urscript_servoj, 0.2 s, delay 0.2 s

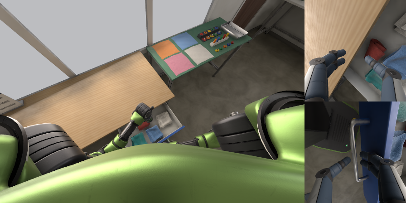R joints -97 -35 110 20 -83 67, 69 -86 735, 29 14 -95, 85 41 32, 22, tips 0 -20 146, 12 19 147, -12 19 147. L joints -43 -15 120 11 -101 94, 327 53 873, 36 33 -87, -56 -67 -49, 46, tips 0 32 145, 12 -31 147, -12 -32 146. Torso joints 680. Base. Head -5 66. Camera 90 -6 1663, 41 -4 -91, -9 -100 0
servoj([-1.6911, -0.6160, 1.9233, 0.3511, -1.4432, 1.1752]) # right
rq_move(211) # right
set_thumb([0.000, -0.020, 0.146]) # right
set_index([0.012, 0.019, 0.147]) # right
set_middle([-0.012, 0.019, 0.147]) # right
servoj([-0.7564, -0.2561, 2.0886, 0.1895, -1.7644, 1.6392]) # left
rq_move(162) # left
set_thumb([0.000, 0.032, 0.145]) # left
set_index([0.012, -0.031, 0.147]) # left
set_middle([-0.012, -0.032, 0.146]) # left
set_torso([0.680])
set_base([0.000, 0.000, 0.0000])
set_head([-0.0874, 1.1504])

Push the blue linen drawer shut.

servoj([-1.7138, -0.6147, 1.9067, 0.3401, -1.4123, 1.1913]) # right
rq_move(210) # right
set_thumb([0.000, -0.019, 0.146]) # right
servoj([-0.4752, -0.3523, 2.1793, 0.1826, -1.7215, 1.5337]) # left
rq_move(163) # left
set_index([0.012, -0.031, 0.146]) # left
set_base([0.000, 0.000, 0.0001])
set_head([-0.0863, 1.1502])
